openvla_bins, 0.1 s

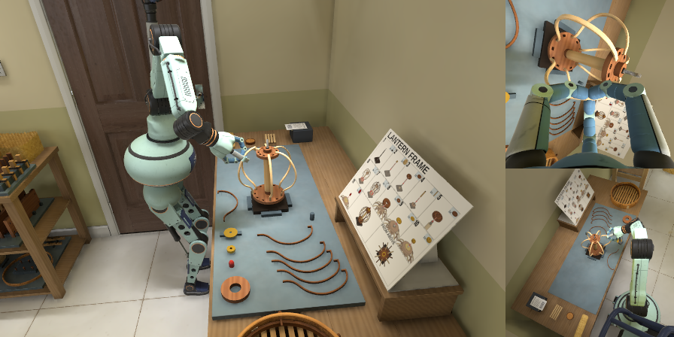R -28 -39 1198, 69 38 62, 71 -51 -48, 4, tips 0 -10 131, 7 1 130, -12 6 133. Base. Camera 851, -5 -85 -52

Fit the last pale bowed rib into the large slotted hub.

128 128 128 128 128 128 0 128 128 128 128 129 129 128 128 128 128 128 128
